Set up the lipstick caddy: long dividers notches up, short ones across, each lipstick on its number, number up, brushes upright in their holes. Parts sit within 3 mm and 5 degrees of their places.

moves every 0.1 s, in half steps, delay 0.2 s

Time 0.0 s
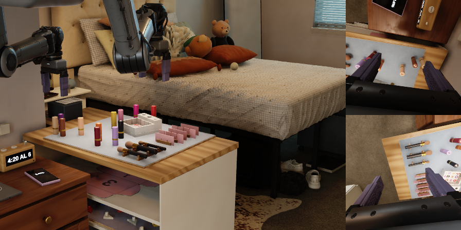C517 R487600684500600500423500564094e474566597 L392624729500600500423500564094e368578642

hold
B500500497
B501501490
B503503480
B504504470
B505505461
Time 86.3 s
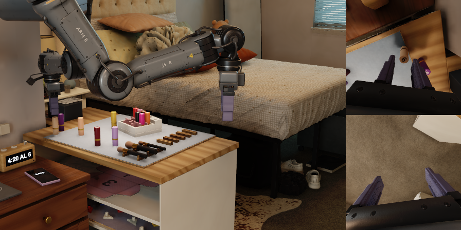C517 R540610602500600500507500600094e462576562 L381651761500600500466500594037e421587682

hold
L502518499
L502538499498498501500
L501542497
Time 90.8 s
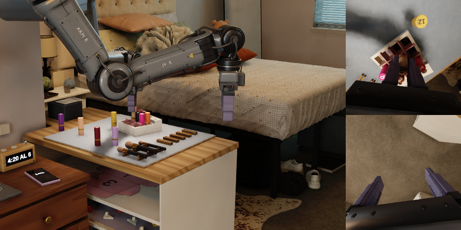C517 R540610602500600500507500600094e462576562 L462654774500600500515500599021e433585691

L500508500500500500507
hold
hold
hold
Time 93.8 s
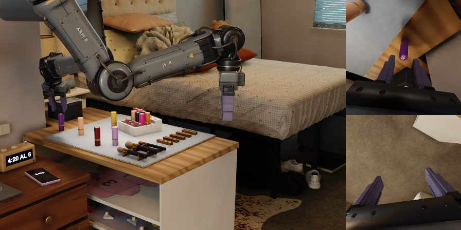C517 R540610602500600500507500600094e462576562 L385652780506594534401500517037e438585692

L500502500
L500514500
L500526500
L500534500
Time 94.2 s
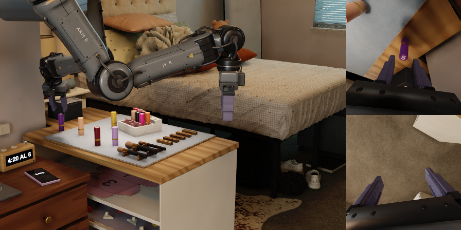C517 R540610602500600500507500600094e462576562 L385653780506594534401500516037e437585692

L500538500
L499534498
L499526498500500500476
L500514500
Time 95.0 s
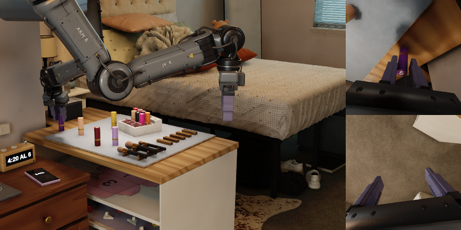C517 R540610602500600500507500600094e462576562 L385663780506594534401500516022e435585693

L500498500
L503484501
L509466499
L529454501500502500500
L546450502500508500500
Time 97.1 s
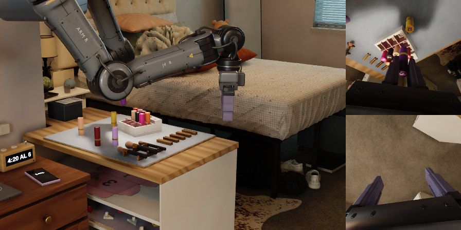C517 R540610602500600500507500600094e462576562 L454633780534594496511500599021e456579697

L507520500
hold
hold
hold
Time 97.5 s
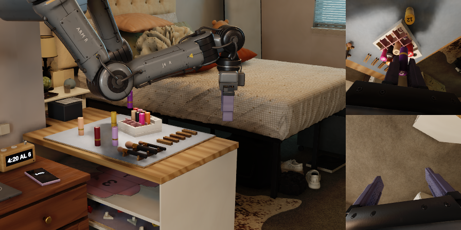C517 R540610602500600500507500600094e462576562 L458638779534594495514500599021e454580696

L500518500
L500536500
L497546499
L500548500
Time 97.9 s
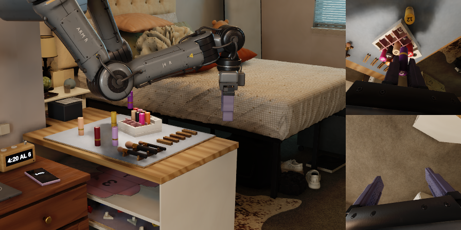C517 R540610602500600500507500600094e462576562 L458640780534594495514500599021e452581696

L500544500
L500540500
L500536500
L500532500
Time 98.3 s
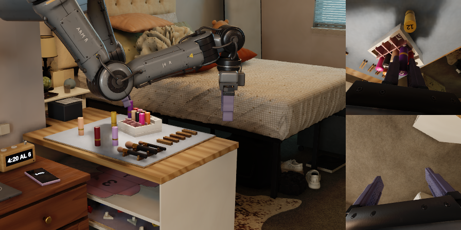C517 R540610602500600500507500600094e462576562 L458650779534594495514500599021e447582697

L500524500
L498518501500500500510
L498508501500500500507
L500502500
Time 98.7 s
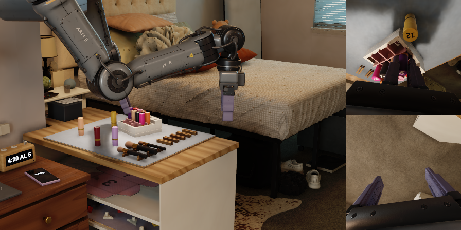C517 R540610602500600500507500600094e462576562 L458657779534594495514500599021e443582697

hold
hold
hold
hold
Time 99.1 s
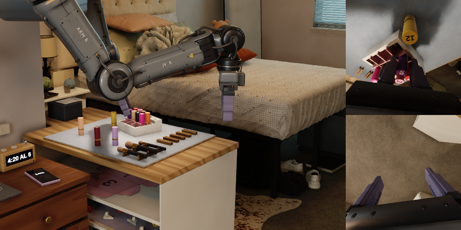C517 R540610602500600500507500600094e462576562 L458657779534594495514500599031e443582698

hold
hold
hold
L500484500
L498466501500502500509
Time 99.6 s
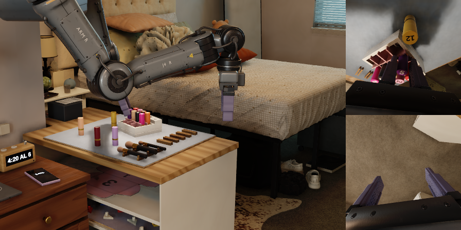C517 R540610602500600500507500600094e462576562 L458657779534594495514500599028e443582698

L485460502502502506500
L463464505502500515500
L440484507503502531500
L428504510506504543500
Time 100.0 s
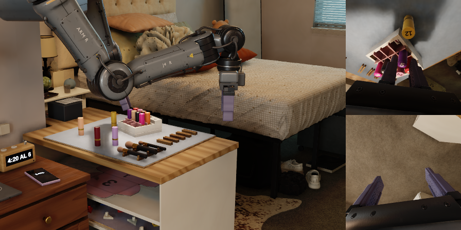C517 R540610602500600500507500600094e462576562 L454650780528596496515499599038e444582696

L434512508507502538500
L453512504504502526500
L478506502
L494500502500500504500
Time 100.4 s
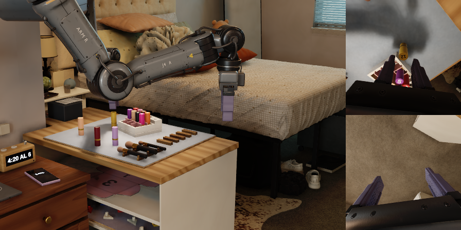C517 R540610602500600500507500600094e462576562 L440651782502600500517500599037e429584695

L500500500
hold
L501504502
L501518502
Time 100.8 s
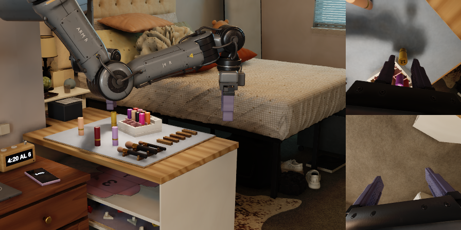C517 R540610602500600500507500600094e462576562 L440651782500600500517500599037e428584695

L498534501
L497540499499500498500
L499534498
L500518500
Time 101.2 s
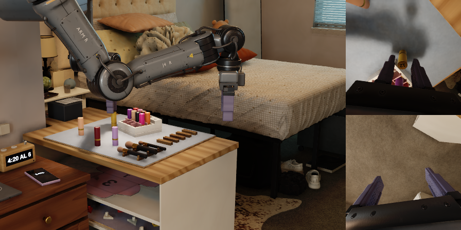C517 R540610602500600500507500600094e462576562 L439658782500600499517500599037e426584697

L500506500
hold
L500500500500500500476
hold
hold
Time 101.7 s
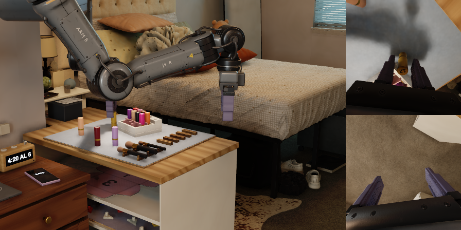C517 R540610602500600500507500600094e462576562 L439660782501600500517500599037e425583697

hold
hold
hold
hold
hold
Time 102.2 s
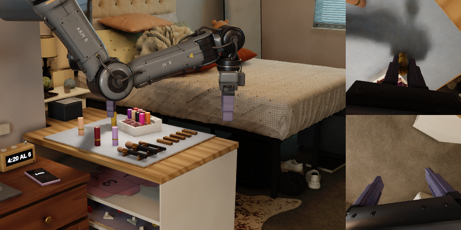C517 R540610602500600500507500600094e462576562 L439660782501600500517500599021e425583697

L500496500
L500482500
L502462499
L503434498
L506414494500500500500
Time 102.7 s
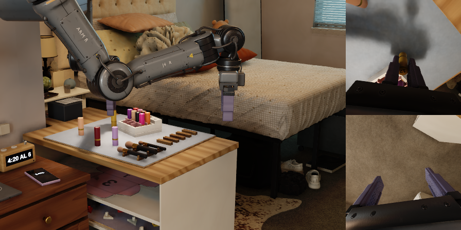C517 R540610602500600500507500600094e462576562 L440656782501600500517500599021e427584696

L522408482
L539414464
L561444443
L573476428500498500500
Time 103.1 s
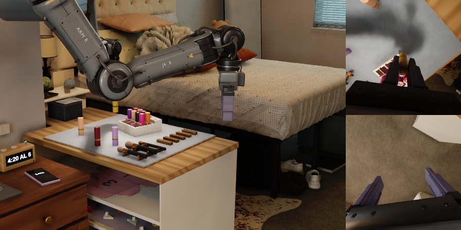C517 R540610602500600500507500600094e462576562 L444637778501600500517499599021e436585690

L576502426
L569516433
L553516450497498499500
L535512466
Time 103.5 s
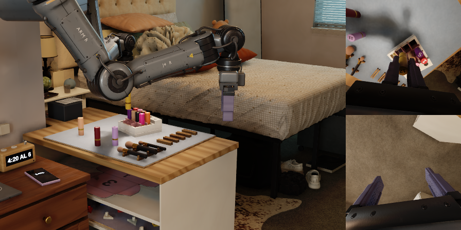C517 R540610602500600500507500600094e462576562 L460635762500600501516499599021e439587677

L518506484
hold
hold
hold
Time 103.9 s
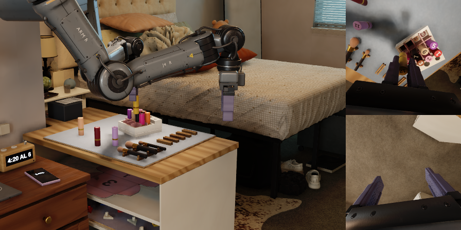C517 R540610602500600500507500600094e462576562 L465637758501600500515500599021e439587674

L500518500
L500536500
L498546501
L500546500
L500544500502500499500
